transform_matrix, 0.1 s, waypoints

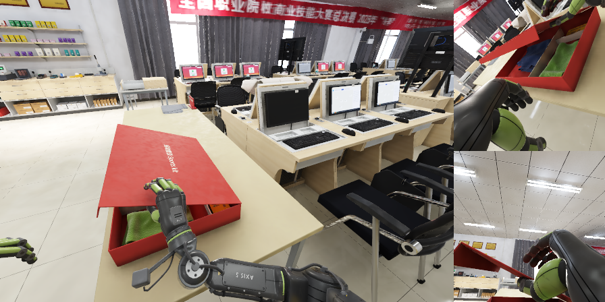R 494 146 208, 74 65 -18, 39 -20 90, 24, tips 15 27 124, 21 66 125, 4 67 125, -13 67 121, -27 69 109. L 349 394 153, 24 -9 -97, -88 41 -26, 59, tips 15 -10 125, 21 -84 126, 4 -84 125, -12 -85 121, -27 -87 109. Base. Head -9 30. Camera 110 -11 550, 86 -13 -50, -15 -99 0
right matrix: -0.546 0.394 0.739 0.494 0.733 -0.203 0.649 0.146 0.406 0.896 -0.177 0.208; gripper: 0.024; thumb: 0.015 0.027 0.124; index: 0.021 0.066 0.125; middle: 0.004 0.067 0.125; ring: -0.013 0.067 0.121; little: -0.027 0.069 0.109
left matrix: -0.419 -0.876 0.241 0.349 -0.908 0.408 -0.094 0.394 -0.016 -0.258 -0.966 0.153; gripper: 0.059; thumb: 0.015 -0.010 0.125; index: 0.021 -0.084 0.126; middle: 0.004 -0.084 0.125; ring: -0.012 -0.085 0.121; little: -0.027 -0.087 0.109
base: 0.000 0.000 0.000
head: -0.151 0.521

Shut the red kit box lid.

right matrix: -0.552 0.389 0.737 0.491 0.746 -0.164 0.646 0.157 0.372 0.906 -0.199 0.179; gripper: 0.022; thumb: 0.015 0.028 0.124; index: 0.021 0.067 0.125
left matrix: -0.431 -0.870 0.240 0.349 -0.902 0.420 -0.097 0.394 -0.016 -0.258 -0.966 0.153; gripper: 0.060; thumb: 0.015 -0.009 0.125; index: 0.021 -0.083 0.126; ring: -0.012 -0.086 0.121; little: -0.027 -0.088 0.109
head: -0.152 0.524
